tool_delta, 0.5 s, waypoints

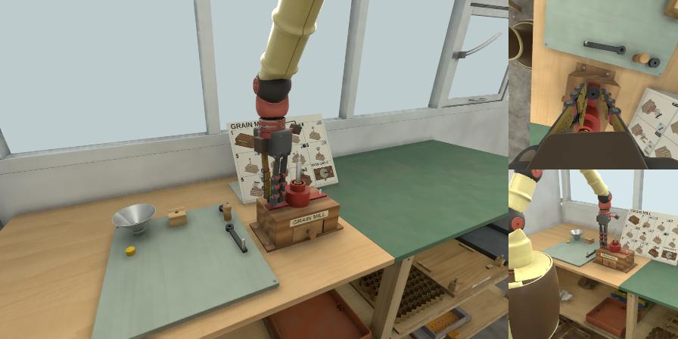R 42 308 567, 1 100 -1, -63 1 78, 27. Base. Camera 428, -1 38 92, 100 2 0

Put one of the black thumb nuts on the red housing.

R501500506500500500473
